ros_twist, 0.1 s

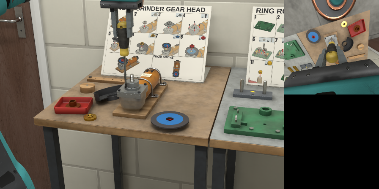R 343 -237 268, 0 0 -100, 31 95 0, 31. Camera -780 -347 532, 92 5 -38, 4 -100 -3

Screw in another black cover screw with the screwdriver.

twist: {linear: {x: 0.007, y: 0.037, z: -0.008}, angular: {x: -0.02, y: 0.00, z: 2.00}}
gripper: {position: 0.022}
